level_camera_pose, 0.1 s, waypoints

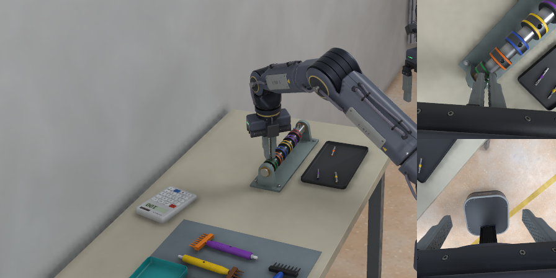R 498 782 1645, 0 100 0, 92 0 38, 110. L 86 939 1662, -1 100 6, 98 0 20, 6. Camera 1032, -4 47 88, 100 9 0
R625695661500600500592500538110 L521735666499600506598500520006

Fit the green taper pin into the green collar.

L522736666499600507598500520000
